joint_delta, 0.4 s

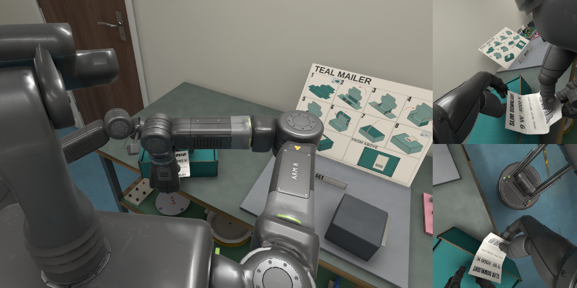R joints 100 17 -91 113 84 -88 -92, 423 -5 875, 70 9 -71, -70 -10 -71, 0, tips 15 40 124, 23 51 125, 6 52 125, -10 43 56, -22 42 51. L joints 67 33 -59 102 77 -46 -11, 521 -22 892, 17 -39 -90, -35 83 -43, 13, tips 16 -33 124, 23 -61 125, 7 -61 125, -10 -40 66, -21 -39 59. Torso joints 205. Base. Camera -83 -154 1441, 76 5 -65, 8 -100 3

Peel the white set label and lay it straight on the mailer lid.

R539504541538556467533500t501508497i499496498m500496498r500499500l500500501 L493498496496498504497510t502509502i500500500m500500500r499500500l500500500 B500500500
